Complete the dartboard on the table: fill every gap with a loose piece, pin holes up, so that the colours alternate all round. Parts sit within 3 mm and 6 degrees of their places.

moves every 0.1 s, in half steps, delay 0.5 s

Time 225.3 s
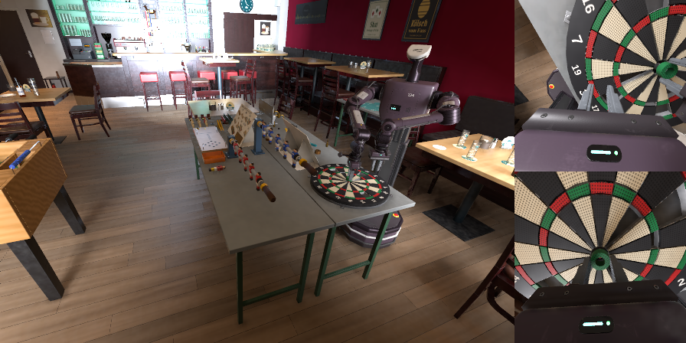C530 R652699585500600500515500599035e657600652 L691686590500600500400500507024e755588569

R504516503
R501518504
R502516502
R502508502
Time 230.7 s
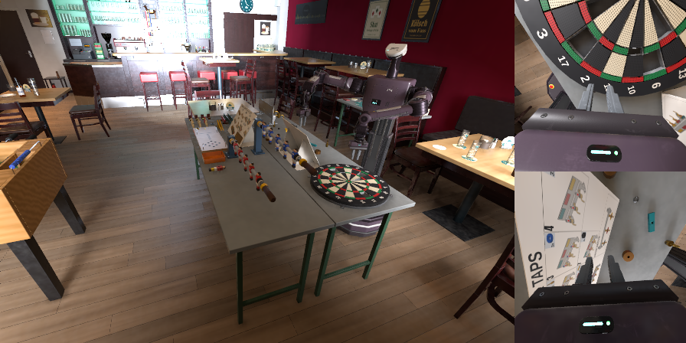C530 R586657715500600500580500560027e621574781 L669686634500600500401500510024e731588613

B473441492
B472441492
B472440493
B472440493
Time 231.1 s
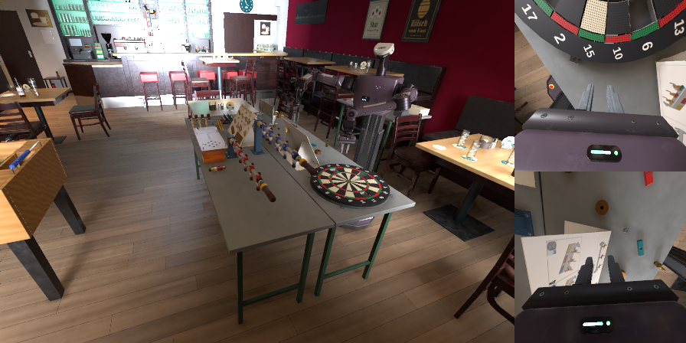C530 R575657746500600500581500558027e612574808 L655686663500600500401500513024e719588638

B472440492
B472440492
B473440493
B474442493
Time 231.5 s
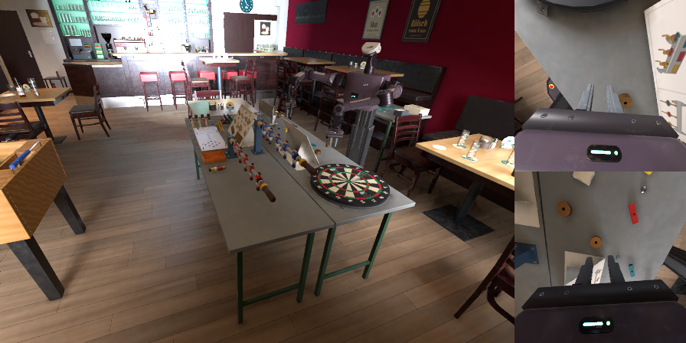C530 R565657773500600500583500556027e603574838 L644686688500600500401500515024e705588666

B474443493
B474445493
B475447493
B476449493
